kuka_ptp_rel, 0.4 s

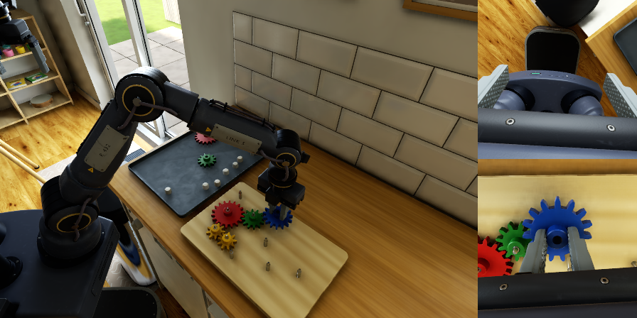R joints 61 25 -36 74 16 66 -56, 102 -708 990, 0 0 -100, -64 -77 0, 23. L joints -49 28 -3 59 -13 108 44, 378 -16 1286, 0 0 -100, 0 -100 0, 110. Torso joints 543. Base. Camera -381 -611 1627, 74 1 -67, -1 -100 -2

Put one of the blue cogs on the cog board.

R: PTP_REL {A1 0.20, A2 0.70, A3 0.32, A4 1.38, A5 0.51, A6 -2.42, A7 -0.41}
R: GRIP(0.3)
